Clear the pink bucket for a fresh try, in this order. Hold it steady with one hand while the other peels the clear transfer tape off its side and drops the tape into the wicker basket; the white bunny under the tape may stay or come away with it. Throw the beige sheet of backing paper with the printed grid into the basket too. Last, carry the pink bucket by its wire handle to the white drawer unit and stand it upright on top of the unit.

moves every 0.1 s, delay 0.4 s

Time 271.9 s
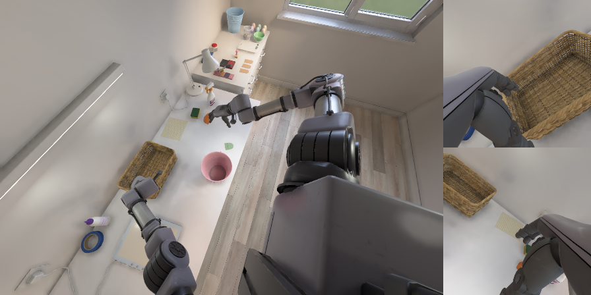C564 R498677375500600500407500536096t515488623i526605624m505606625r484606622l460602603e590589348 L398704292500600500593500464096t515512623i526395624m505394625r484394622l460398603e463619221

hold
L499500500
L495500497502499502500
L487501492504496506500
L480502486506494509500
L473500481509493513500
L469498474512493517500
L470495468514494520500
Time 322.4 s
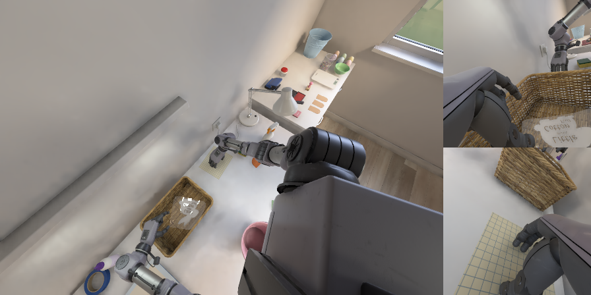C564 R494743337500600500430500429060t515509625i524584626m505584626r486584622l465581611e549642312 L428710246534585540511539409039t515491624i524417626m505456574r489460566l473463560e480644183

R499503500
R500503499
hold
R501502500
hold
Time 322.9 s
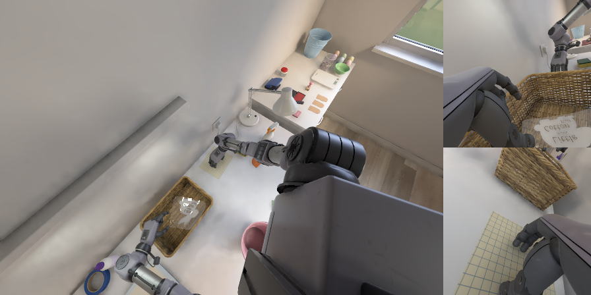C564 R494744337500600500430500429060t515509625i524584626m505584625r486584622l465581611e548642312 L428710246534585540511539409039t515491624i524417626m505456574r489460566l473463560e480644183

hold
Rt500501500i500499500m500498500r500498500l499505498
Rt500504500i500496500m500495500r500495500l499502498
hold
Ri500496500m500495500r500495500
Rt500505500i500495500m500495500r500495500l500498499
Rm500495500r500495500l501495500
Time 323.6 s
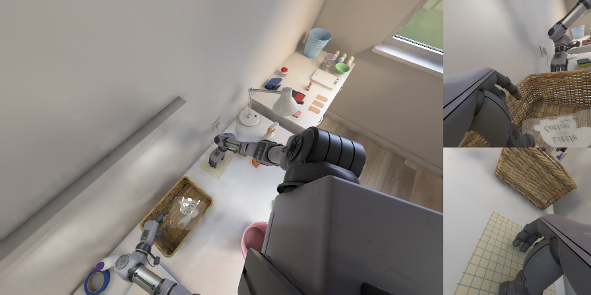C564 R494744337499600500430500429060t515509625i524584626m505584625r486584622l465581611e547642312 L428710246534585540511539409039t515491624i524417626m505456574r489460566l473463560e480644183

Ri500495500m500495500r500495500l501494500
Rt500505500i500495500m500495500r500495500l501494500
Ri500495500m500495500r500495500l501495500
Rt500505500i499494500m500495500r500495500l501495500
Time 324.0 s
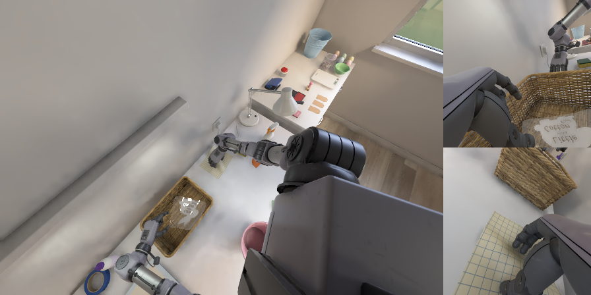C564 R494744337500600500430500429054t515511625i524581626m505579625r486578622l464583609e547642312 L428710246534585540511539409039t515491624i524417626m505456574r489460566l473463560e480644183

Rt500505500i499494500m500495500r500495500l501495500
Rt500505500i499494500m500495500r500495500l501495500
Rt500506500i499494500m500495500r500495500l501495500
Rt500506500i499494500m500495500r500495500l501495500
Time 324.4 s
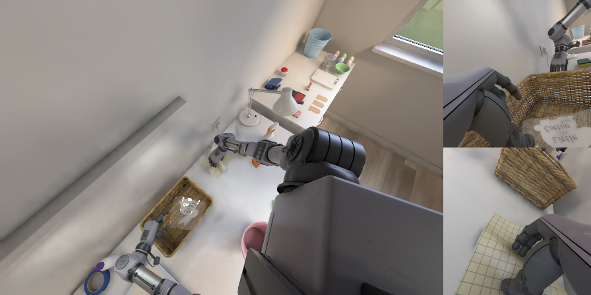C564 R494744337500600500430500429046t515514625i523577626m505573625r487572622l466575609e547642312 L428710246534585540511539409039t515491624i524417626m505456574r489460566l473463560e480644183

Rt501507500i499493500m500495500r500495500l501495500
Rt501507500i499493500m500495500r500495500l501495500
Rt501507500i499493500m500495500r500495500l501495500
Rt500508500i499493500m500495500r500495500l501495500
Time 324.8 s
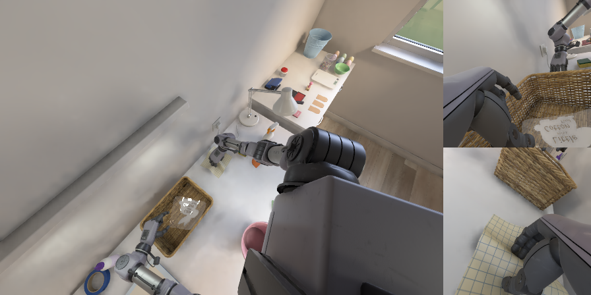C564 R494744337500600500430500429037t514517625i523571626m505568625r488566622l467569609e547642312 L428710246534585540511539409039t515491624i524417626m505456574r489460566l473463560e480644183

Rt500508499i499492499m500495500r500495500l501495500
Rt500508499i499492499m500494500r500494500l501495500
Rt500508499i499493499m500494499r500494500l501495500
R501502498i499494500m500495500r501494500l501495500
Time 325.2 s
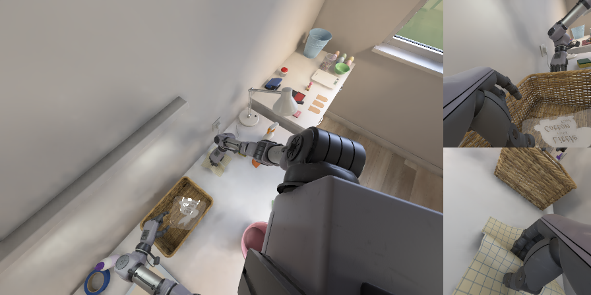C564 R494744337500600500430500429025t515523625i522564626m505562625r488560622l469563609e548642312 L428710246534585541511539409039t515491624i524417626m505456574r489460566l473463560e480644183

Rt501506500i499495500m500495500r501494500l501495500
Rt501506500i499494499m500495500l501495500
Rt501506500i500494499m500495500l501495500
Rt500507500m500496500l501496500
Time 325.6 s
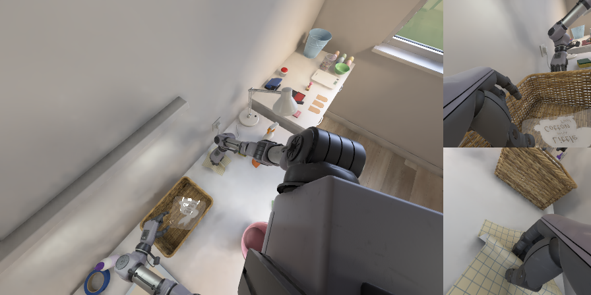C564 R494744337500600500430500429009t514531624i521555625m505554625r489552622l470556609e548642312 L428710246534585541511539409039t515491624i524417626m505456574r489460566l473463560e480644183

Rt500508500m500497500
R501503499t501511497i500495498m500497498
Rt502524491i499488495m500493496
Rt504535484i499482492m500490495
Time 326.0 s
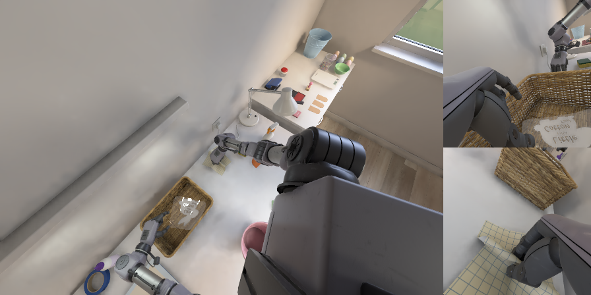C564 R494744337500600500430500429001t515534625i521550626m505549626r489548622l471550609e548642312 L428710246534585541511539409039t515491624i524417626m505456574r489460566l473463560e480644183

R501502498t505538482i498481491m500489494
hold
hold
hold
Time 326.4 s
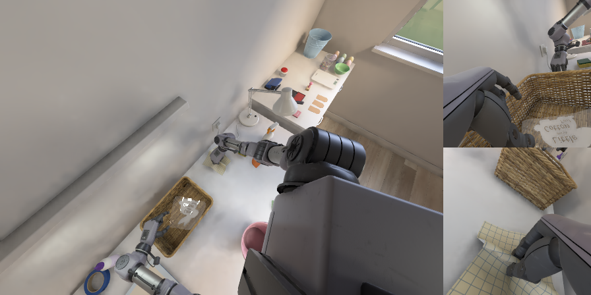C564 R494744337500600500430500429000t514535626i521548625m505548626r489547622l472549609e548642312 L428710246534585541511539409039t515491624i524417626m505456574r489460566l473463560e480644183

hold
hold
hold
R501495499 L500478497
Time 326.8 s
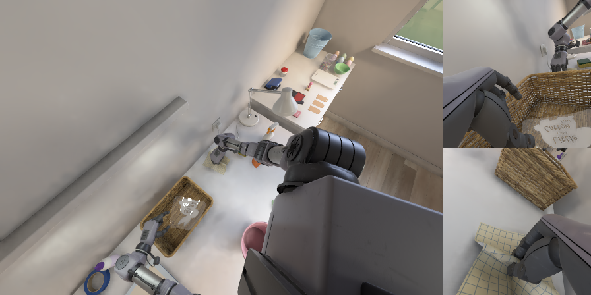C564 R494744337500600501430500429000t514536625i520548625m505548626r489547622l472549609e548642312 L428710246534585540511539409039t515491624i524417626m505456574r489460566l473463560e480644183

R501487499 L499458492499499500500
R501474499499500501500 L498460477495495502500
R500462498497499502500 L496468463491490504500
R501453495496499503500 L496476454489488505500
R501448494496499504500 L495479451489488505500
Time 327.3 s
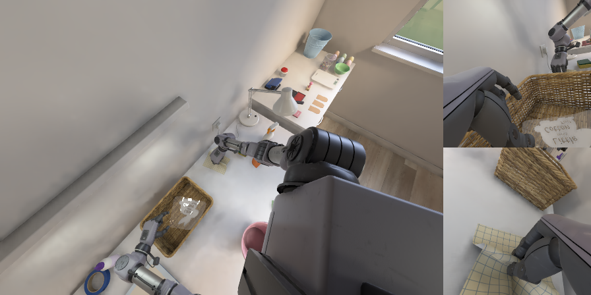C564 R494743337500600500430500429000t514536625i520548625m505548626r489547622l472549609e549642312 L428706246534585541511539409039t515491624i524417626m505456574r489460566l473463560e482645182

R500445494496499504500 L494480451489488505500
R500444494495498504500 L494480451488488505500
R500444494495498504500 L494481451488487505500
R498446493495499504500 L494481451489488505500
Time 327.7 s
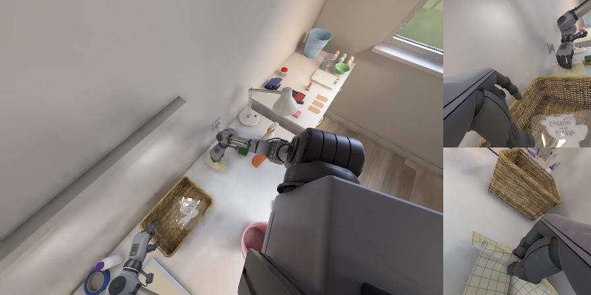C564 R494728336497600498431496428000t514536625i520548625m505548626r489547622l472549609e564639313 L426692232525591534520529407039t515491624i524417626m505456574r489460566l473463560e493648170

R493450484494499505500 L494481450489488505500
R486457475494498505500 L494481451488488505500
R479472465494498505500 L494481452488488505500
R473485459494498505500 L494482455489489505500
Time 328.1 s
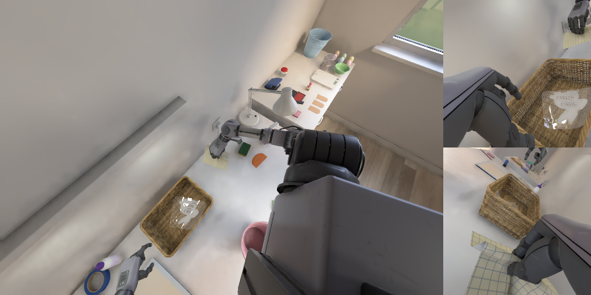C564 R494704333492599492433489427000t514536625i520548625m505548626r489547622l472549609e579629323 L423684211513597521536516408039t515491624i524417626m505456574r489460566l473463560e500646152

R470495454494498505500 L496489470493493503500
R469499455495499505500
R469500455496499505500
R470500455496498504500
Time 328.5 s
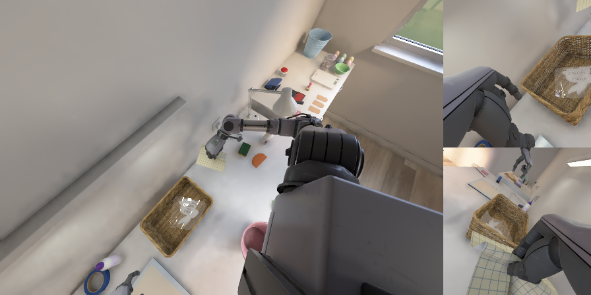C564 R487686321485597483436477427000t514536625i520548625m505548626r489547622l472549609e582626325 L420674186502600504553502415039t515491624i524417626m505456574r489460566l473463560e502633123

R469500454495498504500
R470500456496499504500
R470501455496499504500 L500500500
R470503456496498505500
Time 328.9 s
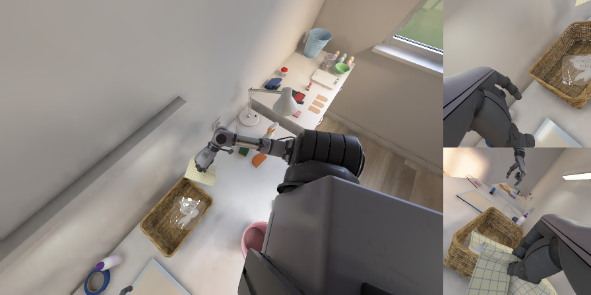C564 R474685301478595476440468427000t514536625i520548625m505548626r489547622l472549609e570642303 L420673182500600500556500417039t515491624i524417626m505456574r489460566l473463560e502631121

R472511459496499504500
R476520465497499503500
R482531474498499502500
R487537482
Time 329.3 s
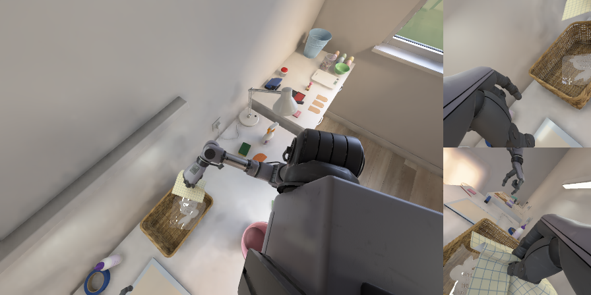C564 R460685281473591469443459428000t514536625i520548625m505548626r489547622l472549609e556649280 L419673181500600500556500417039t515491624i524417626m505456574r489460566l473463560e502631121

R490541487
R492539490
R496525494
R499509498
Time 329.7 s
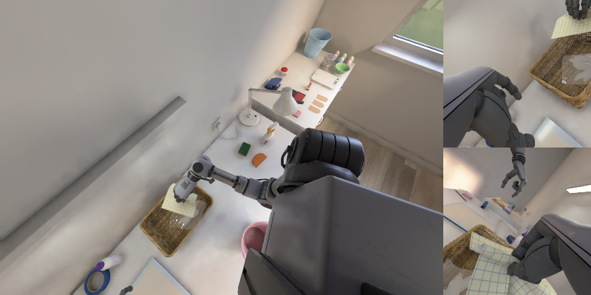C564 R451696267470589465446454429000t514536625i520548625m505548626r489547622l472549609e546649269 L419673181500600500556500417039t515491624i524417626m505456574r489460566l473463560e502631121

hold
hold
hold
hold
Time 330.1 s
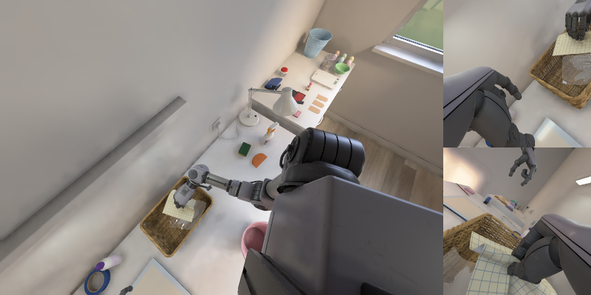C564 R448708263470589465447454429000t514536625i520548625m505548626r489547622l472549609e541648269 L419673181500600500556500417039t515491624i524417626m505456574r489460566l473463560e502631121

R501510498500507500500
R501520496500514500500
R503526494500517500500
R502523495500515500500
R501514497500510500500
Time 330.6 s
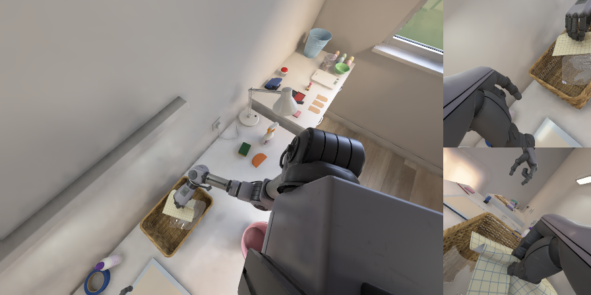C564 R448710263469589466444454431000t514536625i520548625m505548626r489547622l472549609e542648268 L419673181500600500556500417039t515491624i524417626m505456574r489460566l473463560e502631120

hold
hold
R500500500
hold
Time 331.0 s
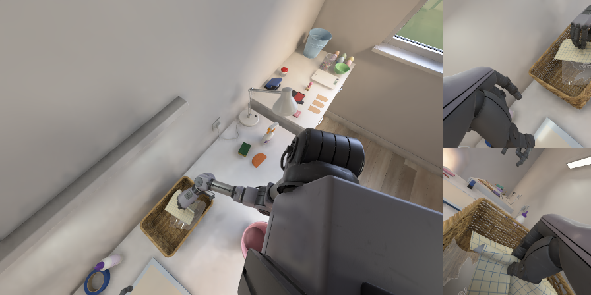C564 R448719262463589473431454443000t514536625i520548625m505548626r489547622l472549609e545648264 L419673181500600500556500417039t515491624i524417626m505456574r489460566l473463560e502631121

Rt505536483i499483492m500490495
Rt503520493i500498499m500504500r499510502l498510502
Rt501485501i503528504m500531503r497529504l494530502
Rt501461500i504544503m500550501r496547500l491544497
Rt501451499i505548499m500541499r497537499l493533496
Rt500467498i503529497
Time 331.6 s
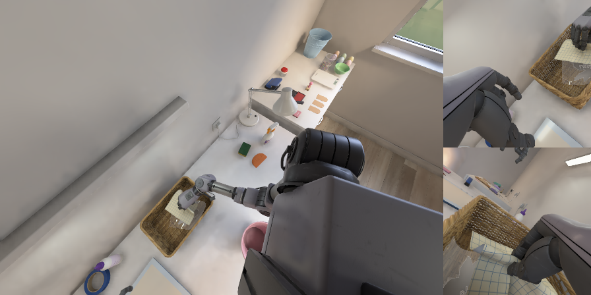C564 R448719262462589473431454445000t514536625i520548625m505548626r489547622l472549609e546648264 L419673181500600500556500417039t515491624i524417626m505456574r489460566l473463560e502631121

Rt500487498i501512497m500509497r499511497l498507497
hold
Rl499503499
Rt500501500
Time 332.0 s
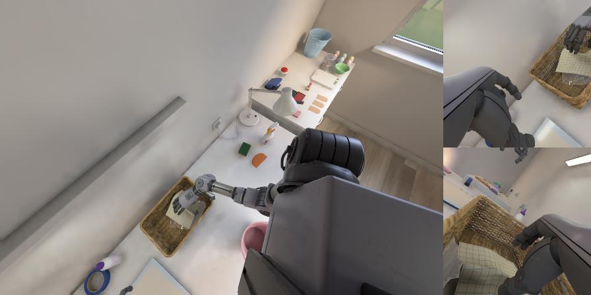C564 R448719262462589473431454444078t515500626i525593627m505594627r485592624l463590608e546648264 L419673181500600500556500417039t515491624i524417626m505456574r489460566l473463560e502631121

hold
Rl500501499
R501497502
R507479508499502498500
R514460515497504495500l500501500
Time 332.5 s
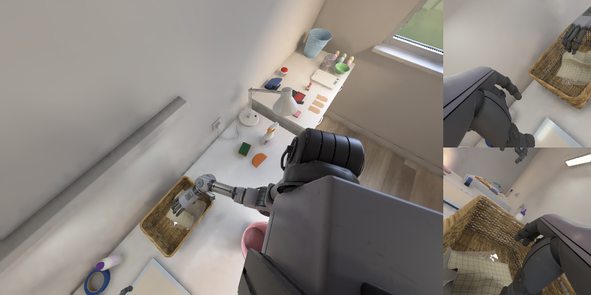C564 R448719262462589473431454445090t515494625i525599626m505600625r484600621l462596606e546648264 L419673181500600500556500417039t515491624i524417626m505456574r489460566l473463560e502631121

R517451518496505494500
R517451519496506494500
R517455520495507493500
R517462521494508491500
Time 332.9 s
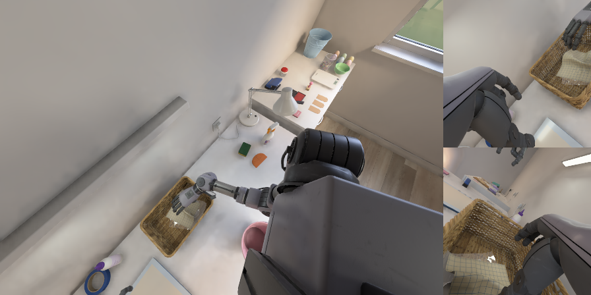C564 R450713264464589473429455446090t515495624i525599626m505600625r484600621l461597605e549648263 L419673181500600500556500417039t515491624i524417626m505456574r489460566l473463560e502631121

R515474520492510489500
R512487518491511488500
R511494516491512487500
R511496516492512487500
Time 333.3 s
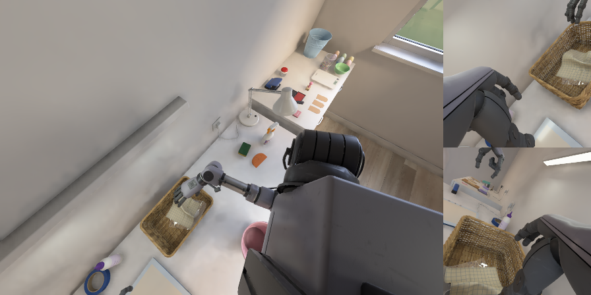C564 R458693272470591470420459457090t515494624i525599626m505600625r484600621l461597606e559647262 L419673181500600500556500417039t515491624i524417626m505456574r489460566l473463560e502631121

R512496516492512487500
R512496517491512487500
R512496517491512487500
R512497517492511487500
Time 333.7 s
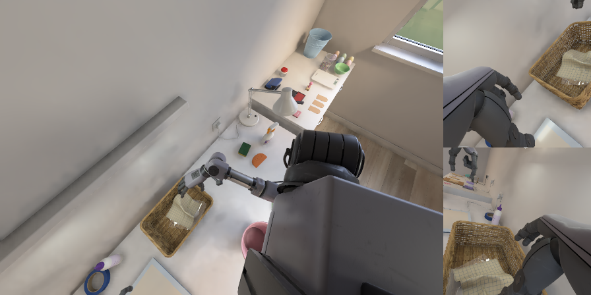C564 R464687279481591463407471476090t515494624i525599626m505600625r484600621l461597606e565647267 L419673181500600500556500417039t515491624i524417626m505456574r489460566l473463560e502631120

R511497516492511488500
R511496517491512487500
R512497516491512487500
R513497516492512487500
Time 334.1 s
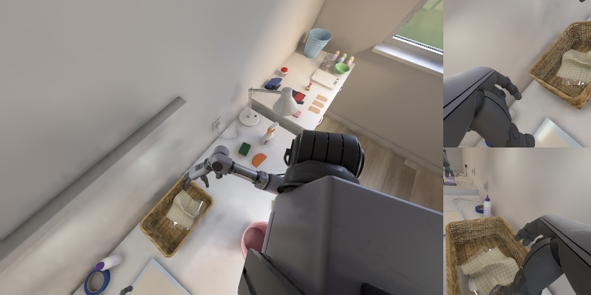C564 R469686286491588454401488496090t515494624i525599626m505600625r484600621l461597606e569646275 L419673181500600500556500417039t515491624i524417626m505456574r489460566l473463560e502631120

R512497516492512487500
R512497517491512487500
R512497517491512488500
R513497516492512488500
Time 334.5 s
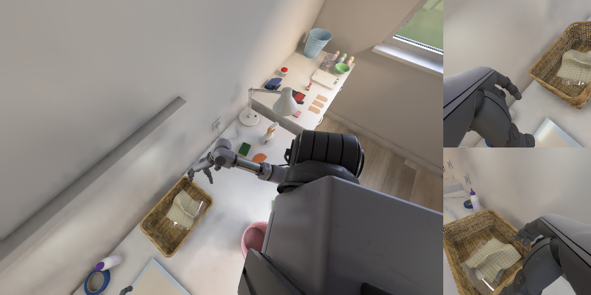C564 R475684293499582443401508513090t515494624i525599626m505600625r484600621l461597606e574645285 L419673181500600500556500417039t515491624i524417626m505456574r489460566l473463560e502631120

R513497516491512487500
R512497517491512487500
R512497518491512487500
R513497517491512487500
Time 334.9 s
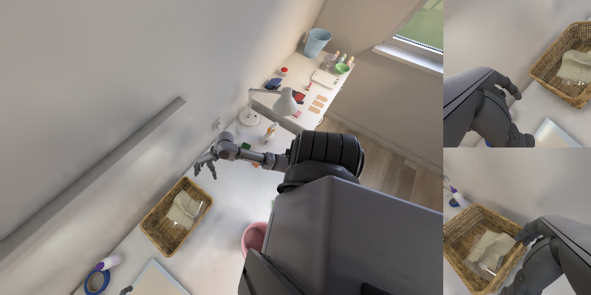C564 R480683300502574433408528528090t515494624i525599626m505600625r484600621l461597606e578641296 L419673181500600500556500417039t515491624i524417626m505456574r489460566l473463560e502631120

R513497516492511487500
R513497516492511487500
R513497516491512487500
R513497516492512488500
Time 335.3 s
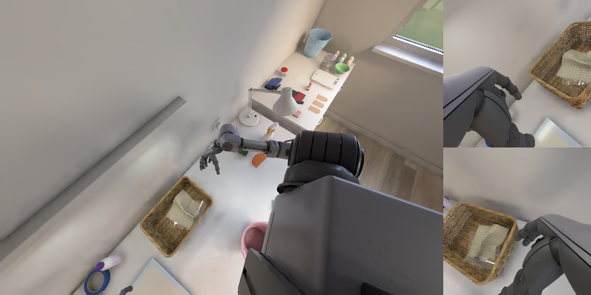C564 R486681307503564423422550539090t515494624i525599626m505600625r484600621l461597606e583635309 L419673181500600500556500417039t515491624i524417626m505456574r489460566l473463560e502631121

R514497517491512487500
R514497517491511487500
R513497516492511488500
R513497516492512487500
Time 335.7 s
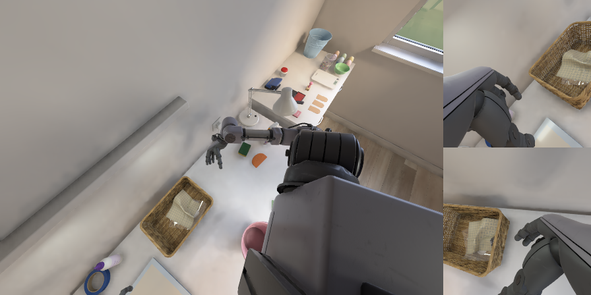C564 R492679314499552415443570543090t515494624i525599626m505600625r484600621l461597606e587623325 L419673181500600500556500417039t515491624i524417626m505456574r489460566l473463560e502631120

R514497516492512487500
R513497516491512487500
R514497516491512487500
R514497516491512487500
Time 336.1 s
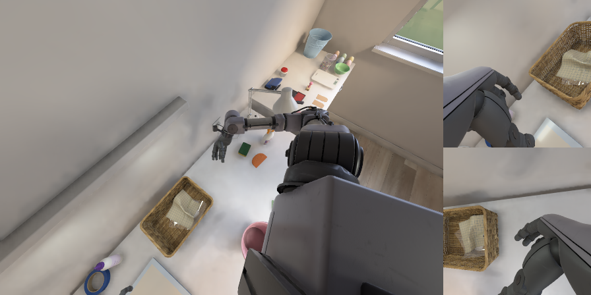C564 R497677320494543410463583542090t515494624i525599626m505600625r484600621l461597606e588614334 L419673181500600500556500417039t515491624i524417626m505456574r489460566l473463560e502631120

R514497516492511487500
R514497516492511487500
R514497515491511487500 L500500500
R513497515492511488500
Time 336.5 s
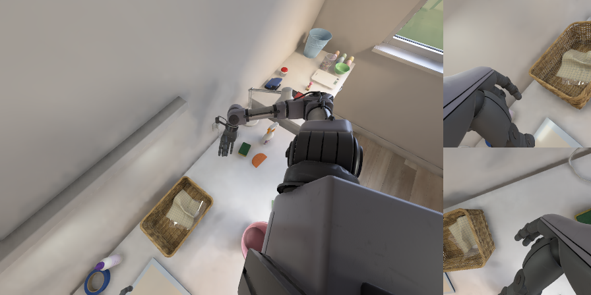C564 R502676327484533407487593535090t515494624i525599626m505600625r484600621l461597606e587603342 L419673181500600500556500417039t515491624i524417626m505456574r489460566l473463560e502631121

R508498509495507493500
R503499503
hold
hold
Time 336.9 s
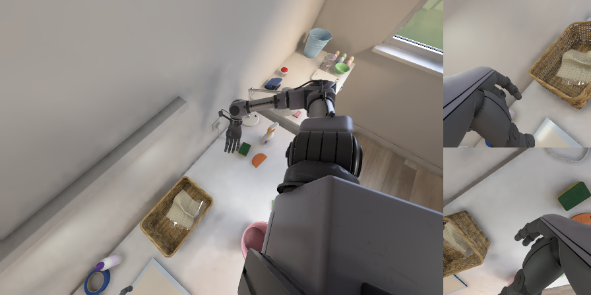C564 R508674333474525407511597522090t515494624i525599626m505600625r484600621l461597606e586595347 L420673181500600500556500417039t515491624i524417626m505456574r489460566l473463560e502631121

B499500500
B496503500
B490507500
B482513500
B474518500
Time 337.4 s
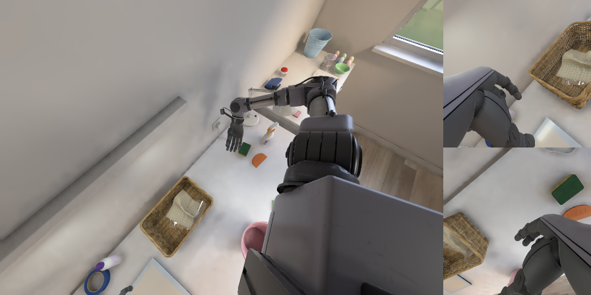C564 R509674335471523407515597519090t515494624i525599626m505600625r484600621l461597606e585593349 L419673181500600500556500417039t515491624i524417626m505456574r489460566l473463560e502631121

B468523500
B462527500
B457531500
B452535501
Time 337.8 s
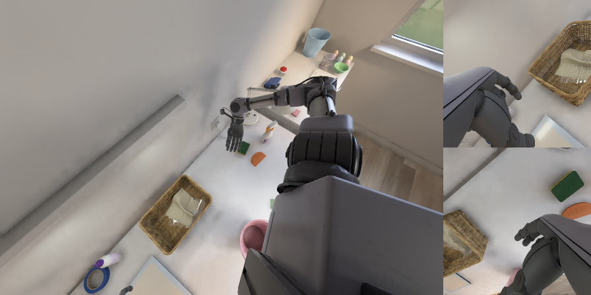C564 R509674335471523407515597520090t515494624i525599626m505600625r484600621l461597606e585593349 L419673182500600500556500417039t515491624i524417626m505456574r489460566l473463560e502631121

B449537501
B445539500
B444540500
B444540500
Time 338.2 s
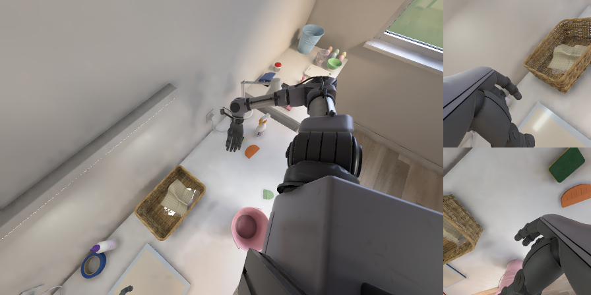C564 R509674335471523407515597520090t515494624i525599626m505600625r484600621l461597606e587593346 L420673181500600500556500417039t515491624i524417626m505456574r489460566l473463560e504631118

B444540500
B444540500
B445540500
B448538500
